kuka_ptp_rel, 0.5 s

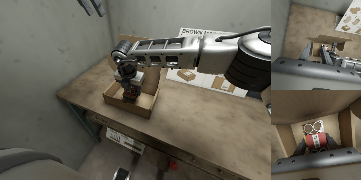R joints 99 -15 -104 70 -90 78 -90, 434 148 76, 24 -3 -97, -8 -100 1, 61. L joints 133 59 -92 103 -78 95 -143, 445 268 372, 49 -8 -87, -16 -99 0, 36. Torso joints 378. Base. Head 19 45. Camera 118 26 414, 67 23 -70, 32 -95 0

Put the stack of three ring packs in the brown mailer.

R: PTP_REL {A1 -5.32, A2 -1.19, A3 -4.38, A4 -1.68, A5 -3.43, A6 -4.31, A7 1.03}
R: GRIP(75.9)
L: PTP_REL {A1 -0.04, A2 -0.03, A3 -0.02, A4 -0.05, A5 -0.02, A6 -0.03, A7 -0.03}
